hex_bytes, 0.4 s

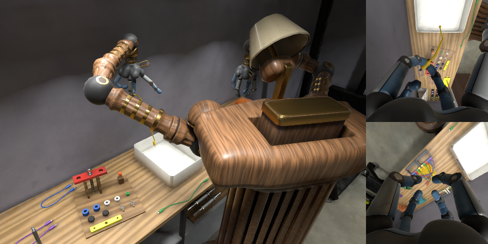R 391 644 1352, 0 100 0, -75 0 66, 44, tips 0 -32 178, 31 0 179, 0 31 178, -32 0 179. L -247 624 1238, -1 100 0, 100 1 0, 163, tips 0 148 155, 15 0 178, 0 -34 132, -14 0 178. Base. Camera 1170, 3 54 84, 100 -5 0

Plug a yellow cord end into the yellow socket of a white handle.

7FC7FA800800800800C6D800800800800800800800800800800800800A63CA57FA8067FC85E2AA800800800800800800800800800800800800800800800
